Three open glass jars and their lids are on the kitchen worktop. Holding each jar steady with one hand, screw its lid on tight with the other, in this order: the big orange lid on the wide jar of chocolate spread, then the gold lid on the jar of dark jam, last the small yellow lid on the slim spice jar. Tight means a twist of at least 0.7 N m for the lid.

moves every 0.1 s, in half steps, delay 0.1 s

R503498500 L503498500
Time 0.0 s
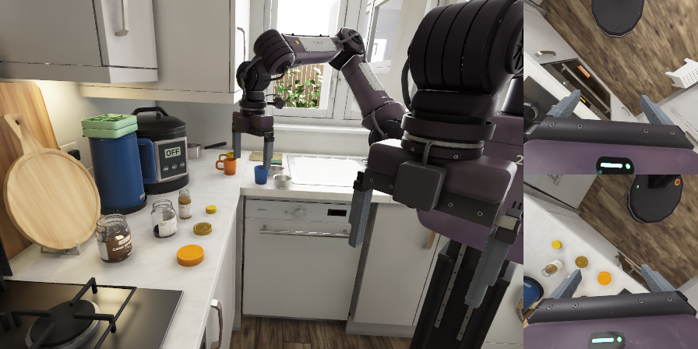C519 R498553424500600500567500426110e563477463 L543544309500600500567500426110e629468324

R503494500 L503494500
R504484499e496486498 L504486499e494490500
R504472499e496472498 L504472499e496474498
R506460500e495462497 L506460500e494464500
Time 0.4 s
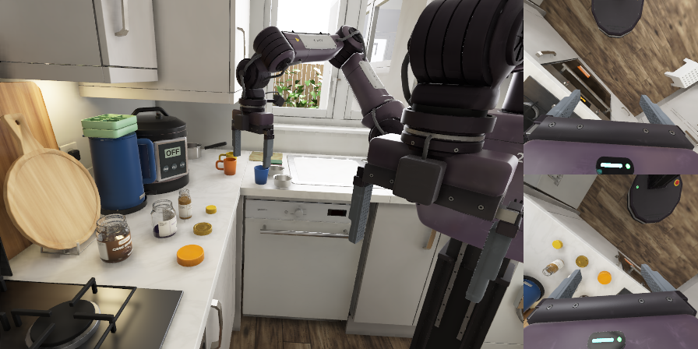C519 R498549424500600500567500426110e563473463 L543541309500600500567500426110e629465325

R506450500e496458495 L506452500e496462501
R503448500e498456494 L503450500e494462502
R503452500e496456493 L503452500e494462502
R503456500e496458495 L503456500e496462501
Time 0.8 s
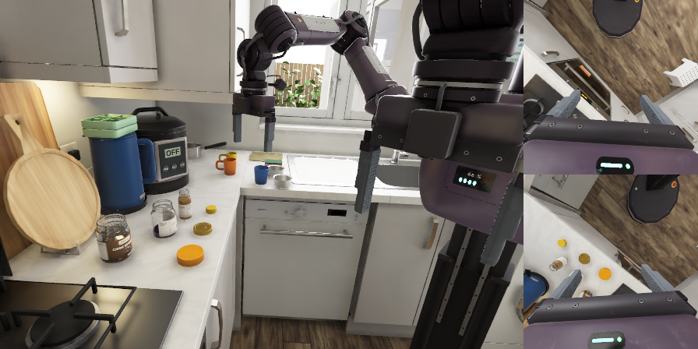C519 R498538424500600500567500426110e564463463 L543530309500600500567500426110e629455325

R503458500e495460497 L503458500e494462500
R503460500e495460497 L504460499e494462500
R503460500e495460497 L506460500e494464500
R504460499e495462497 L506460500e494464500
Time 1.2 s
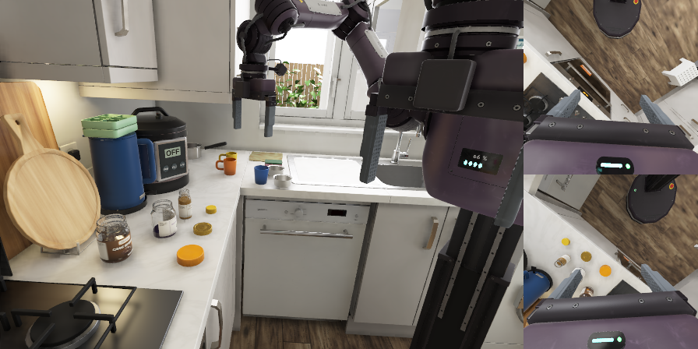C519 R498530424500600500567500426110e564454463 L543521309500600500567500426110e629446325

R504458499e495462497 L503460500e494464500
R506460500e495460497 L503460500e493464498
R504458502e495460497 L503460500e493464498
R503460500e495460497 L504460499e494464500
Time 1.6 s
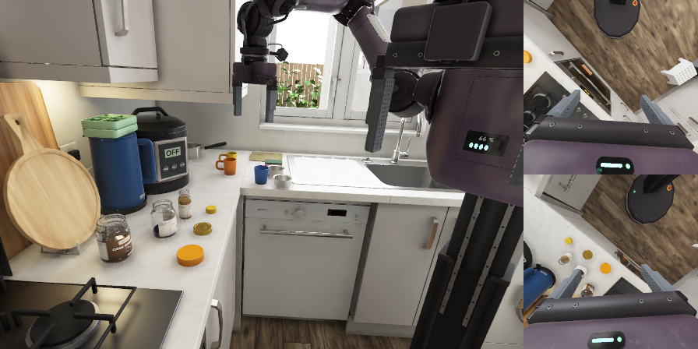C519 R498520424500600500567500426110e564445463 L543512309500600500567500426110e629437325

R504466499e492464499 L504468499e493464498
R504478499e491474502 L504480499e492474497
Re493490498
hold
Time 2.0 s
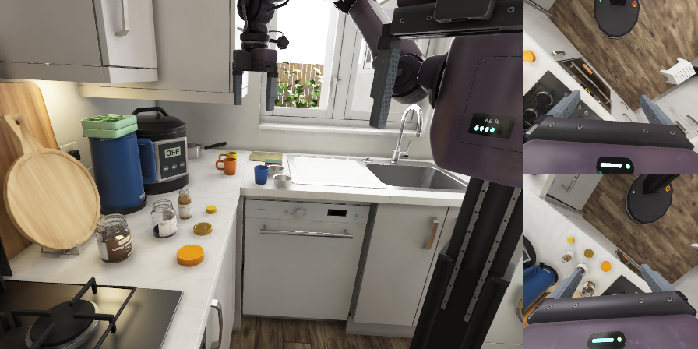C519 R498516424500600500567500426110e563440464 L543508309500600500567500426110e629431324

hold
hold
L506496500
hold
R503498503498498501500
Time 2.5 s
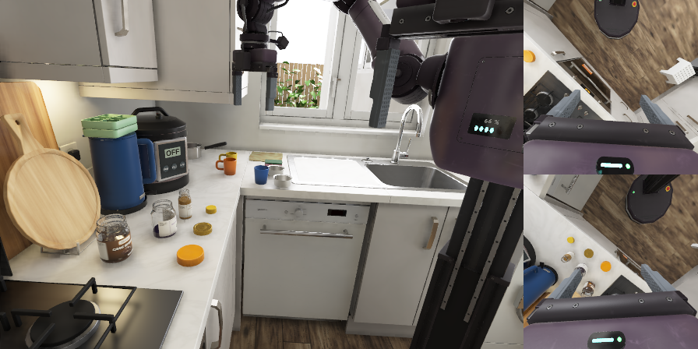C519 R498516424500600500567500426110e563440463 L543508309500600500567500426110e629431324

R495502507497496503500
R488504513495492504500
R480508520492486507500
R473512524489482509500e492528528
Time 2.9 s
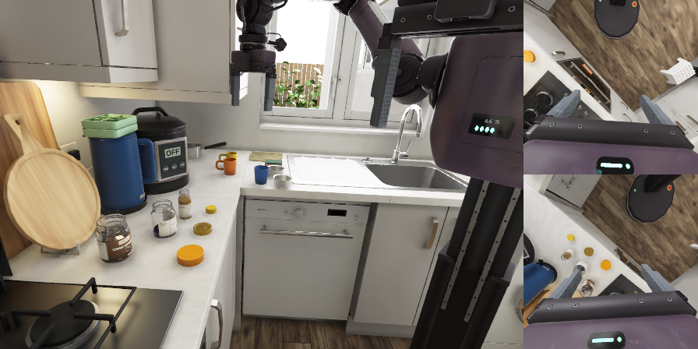C519 R495517426498600497571499430110e564442466 L543508309500600500567500426110e629431324

R467516529489480512500e489536533
R462522533489476512500e489540533
R458530534489472515500e488546535
R454538532490468519500e488554537
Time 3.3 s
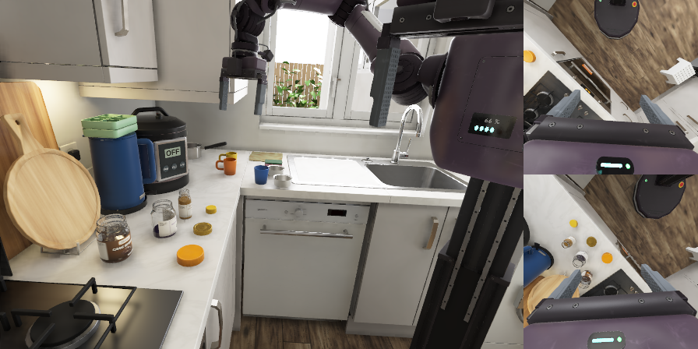C519 R487522433491599487582500443110e562451474 L543508309500600500567500426110e629431324

R451548532492464521500e485560534
R451556529494462521500e478566530
R449566524497460524500e476570527
R447574515501456526500e472572519
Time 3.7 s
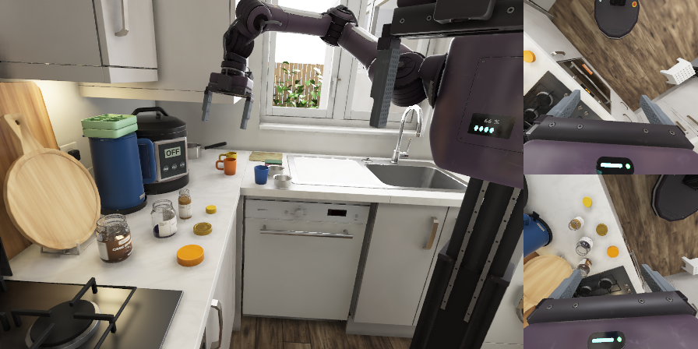C519 R475534439481595477594511469110e559465482 L543508309500600500567500426110e629431324

R447578504505452527500e465578512
R448580492510450526500e464574505
R448580479514450528500e457570493
R450580470518448530500e456568486
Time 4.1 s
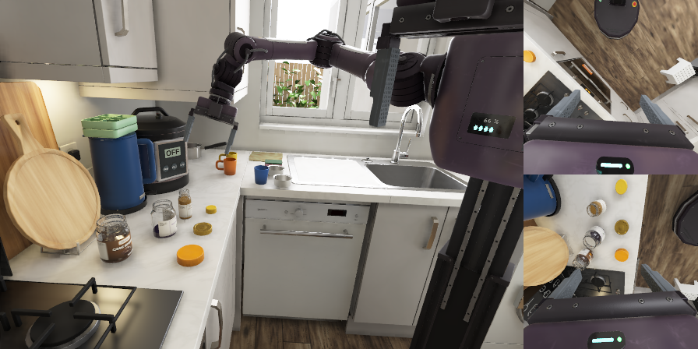C519 R462552439473592472595530506110e551482483 L543508309500600500567500426110e629431324

R449574460522444528500e451564477
R449564454525444529500e447558470
R447552448529444530500e450544461
R447542445532446530500
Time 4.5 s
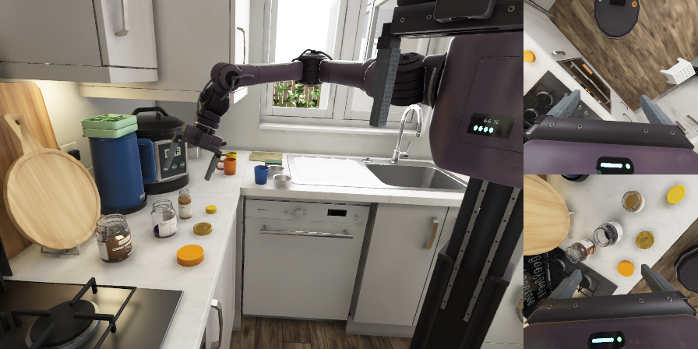C519 R450568430464590474575544550110e541493477 L543508309500600500567500426110e629431324

R450532446536448529500
R450516448536450529500e455520452 Le490504501
R451504450536452527500e458510452
R445488450539452530500e458502449
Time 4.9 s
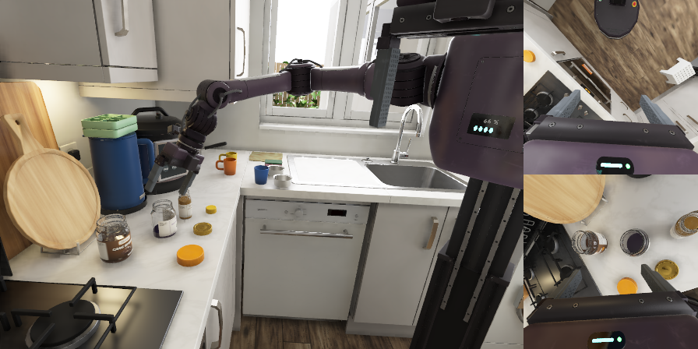C519 R438575419455587482539538584110e532498467 L543508309500600500567500426110e629431324

R455486457538460525500e464498452
R460480466533468522500e472498458
R464474471528472520500e476496460
R472476477526476517500e479492467
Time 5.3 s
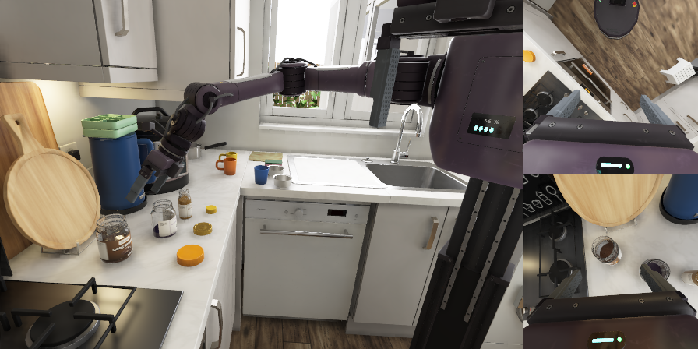C519 R426572409443582490506517598110e526497459 L543508309500600500567500426110e629431324

R479476482522482516500
R484480488516488510500
R491486492511492506500
hold
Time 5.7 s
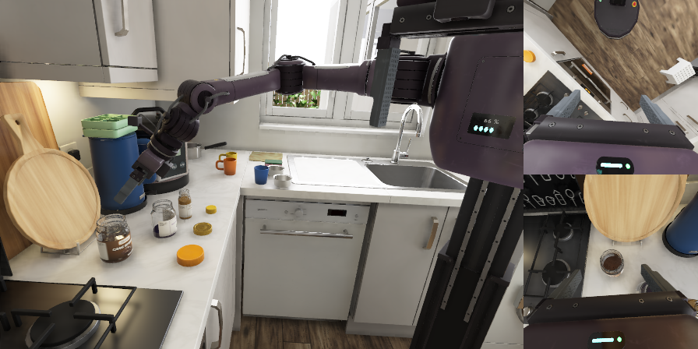C519 R421568405437577494492501600110e524496455 L543507309500600500567500426110e629431324

hold
hold
hold
hold
R504496499
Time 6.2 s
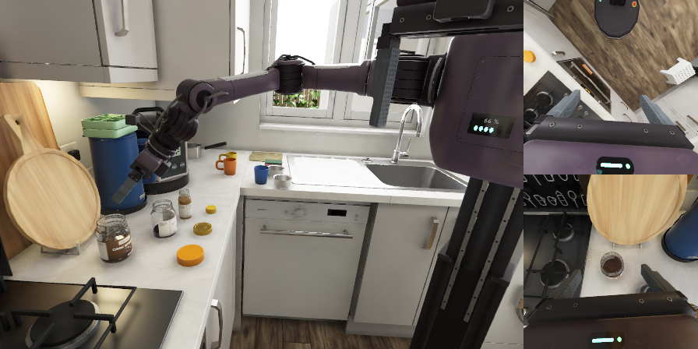C519 R421567405436577494491500600110e524496455 L543507309500600500567500426110e629431324

R507494499
hold
hold
R500510500500500500482
R494526500
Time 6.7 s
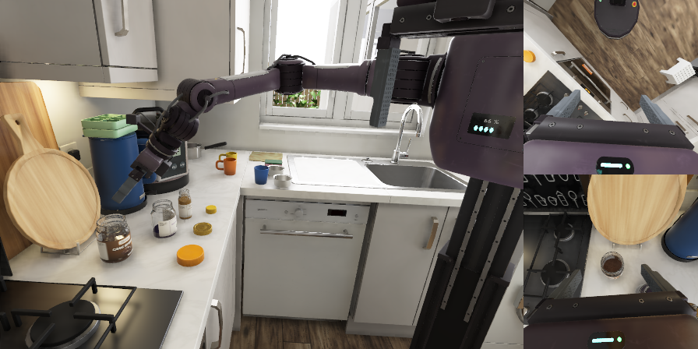C519 R421567405436577494491500600110e524496455 L543507309500600500567500426110e629431324

R489544499
R482556500
R475556498
R470550497
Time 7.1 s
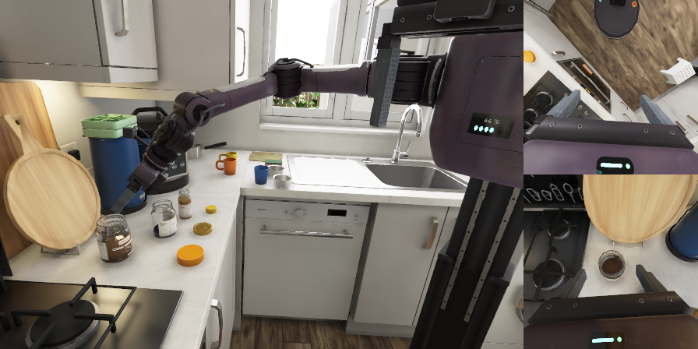C519 R417578405436577494491500600092e521500448 L543508309500600500567500426110e629431324

R470544497
R472538498501500502460
R480524499501500502460
R492512499498500501460
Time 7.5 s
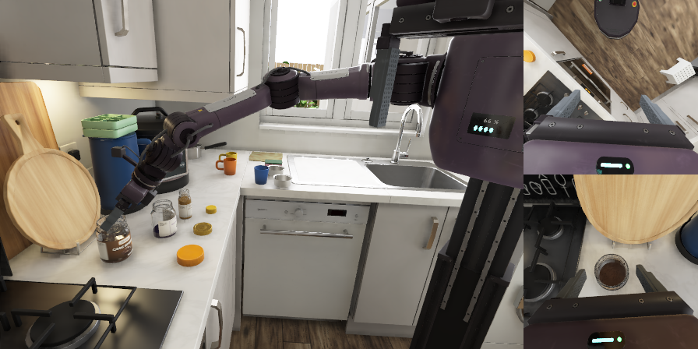C519 R409589404436577494491500600092e518506437 L543508309500600500567500426110e629431324

R500502500498500501500
hold
R507496502500500500460
R506496500500500500460
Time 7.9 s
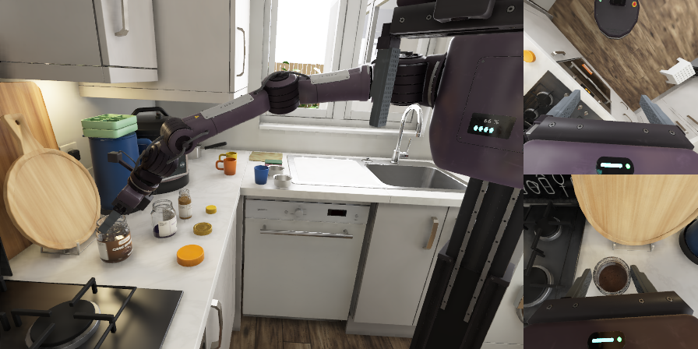C519 R408590404436576494491500600067e518506436 L543507309500600500567500426110e629431324

R506496500500500500490
R506496500501500502490
R506496500501500502490
hold
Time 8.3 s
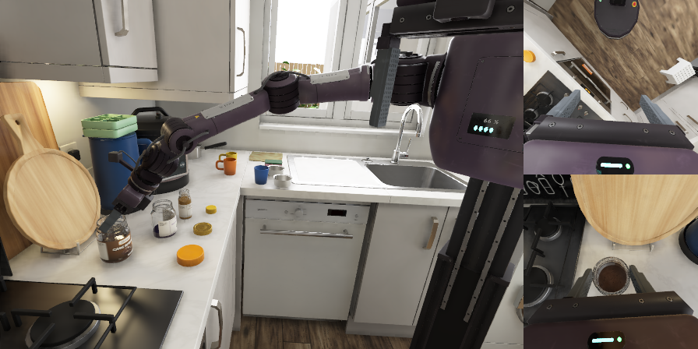C519 R408590404436576494491500600067e518506436 L543508309500600500567500426110e629431324

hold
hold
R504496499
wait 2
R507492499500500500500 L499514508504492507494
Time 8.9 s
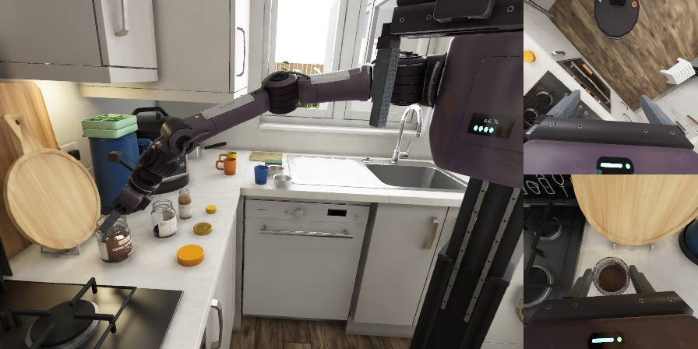C519 R408590404436576494491500600067e518506436 L543507309500600500567500426110e629431324

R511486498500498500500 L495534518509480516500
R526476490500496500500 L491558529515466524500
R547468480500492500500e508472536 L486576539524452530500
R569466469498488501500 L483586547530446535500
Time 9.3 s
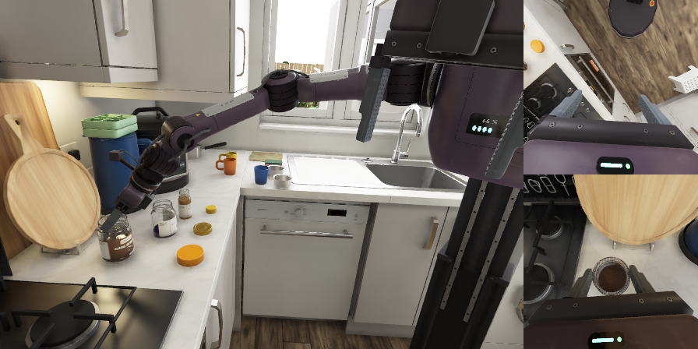C519 R412588403436577493489500599067e519502442 L540518314486599507580515442104e633434309

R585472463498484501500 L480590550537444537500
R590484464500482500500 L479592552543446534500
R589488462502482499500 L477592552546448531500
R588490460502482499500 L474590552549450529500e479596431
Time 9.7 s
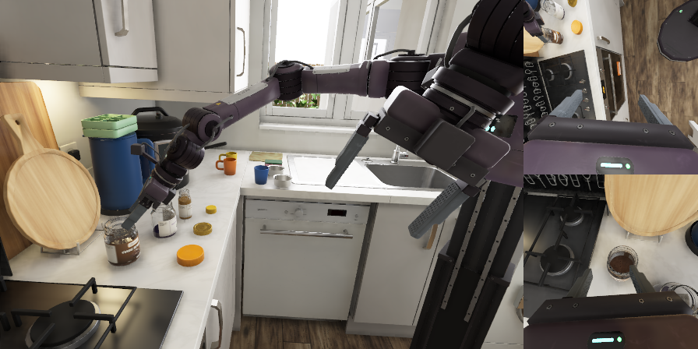C519 R430582395437576485477500597068e524498456 L535538325456587522587548488104e633449288

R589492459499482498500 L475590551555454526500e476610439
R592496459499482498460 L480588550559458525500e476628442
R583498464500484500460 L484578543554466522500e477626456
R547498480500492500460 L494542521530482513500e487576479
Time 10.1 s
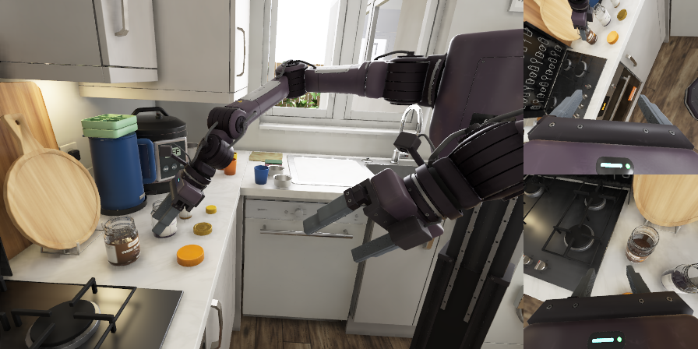C519 R449581386440576476464500593057e529498463 L529558337431564535572557539104e629474276

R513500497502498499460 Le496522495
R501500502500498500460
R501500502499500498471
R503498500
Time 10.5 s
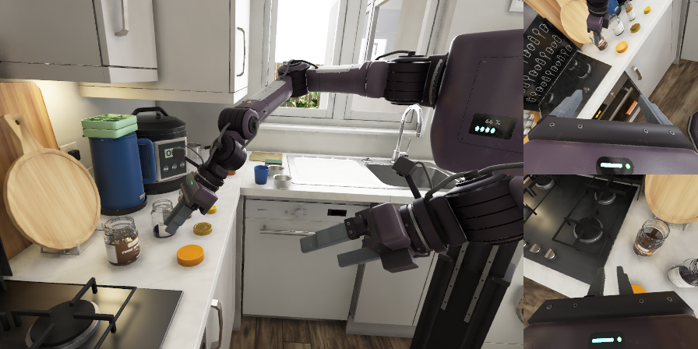C519 R452581385440576475461500592007e529498464 L528561338427558536568557546104e628477275

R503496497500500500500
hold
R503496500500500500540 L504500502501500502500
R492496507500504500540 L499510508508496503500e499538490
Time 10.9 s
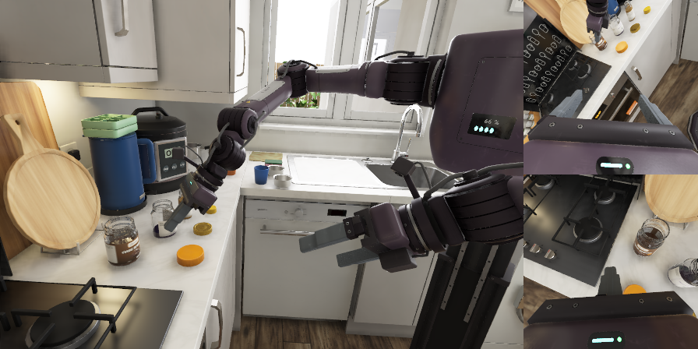C519 R452581384441577475462500592000e529498464 L528561338427558536568557546104e628477275

R478496517500508497540 L496526517521490506500e501576483
R459494526503512495540 L491550526539484511500
R440490534503516495540 L486568536553478515500
R428488542503520492540 L486580539561478515500
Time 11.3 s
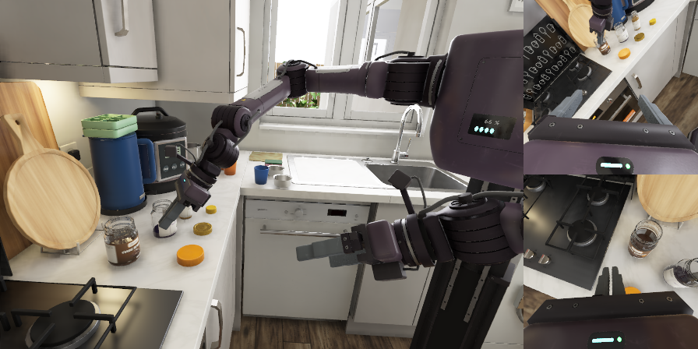C519 R445580389441578480468500595019e527498460 L526570343420545541560548564104e628500273

R425488547502522490540 L486582544567482519500
R430486545501520492540 L489578545567486519500
R441488541502518493537 L493572541561490515500
R456490528502514496500 L497554530547494512500
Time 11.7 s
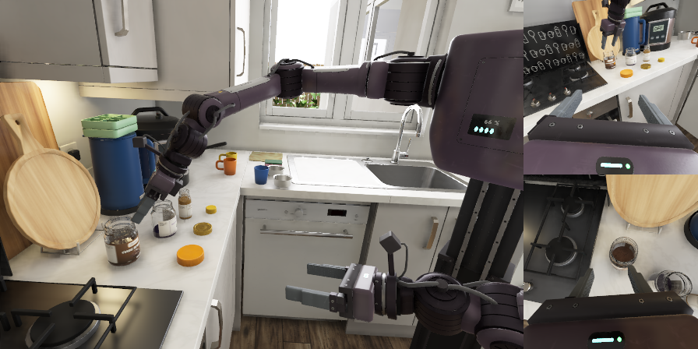C519 R428578399445583490483501599077e522498451 L521588352411513544546516587104e628535286

R473492518503508497500 L499532520532498509500
R489494509502504499500 L502514509
L504502502504500502500
L503498500
